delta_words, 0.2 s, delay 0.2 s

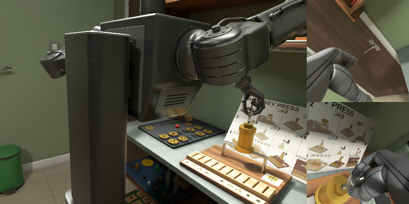R 403 212 784, 1 100 1, 98 0 -17, 21, tips 12 21 104, 20 54 105, 5 55 105, -8 36 47, -18 35 43. L -184 64 1203, 16 94 30, -44 34 -83, 81, tips 13 10 103, 18 -89 104, 3 -90 105, -11 -90 102, -24 -88 86. Base. Camera 1304, 1 24 97, 100 -6 0

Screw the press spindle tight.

R right 1 down 1 tipnear 1 ccw 9 open 2t500499500i500501500m500501500r500499500l500500500 L away 1 B500500500
